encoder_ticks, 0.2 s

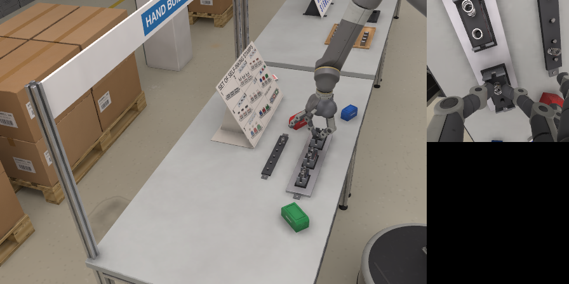R joints 41 47 4 114 -21 19 31, 448 -307 934, 3 -6 -100, 52 -85 7, 10, tips 0 -18 177, 30 105 171, 0 16 179, -30 105 171. Torso joints 944. Base. Camera 1157 1015 2028, -17 -78 -60, -96 27 -7
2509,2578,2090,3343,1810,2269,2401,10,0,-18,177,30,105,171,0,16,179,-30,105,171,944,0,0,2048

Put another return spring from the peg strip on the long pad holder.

2509,2578,2090,3342,1810,2269,2401,14,0,-20,176,30,106,171,0,18,178,-30,105,171,944,0,0,2048
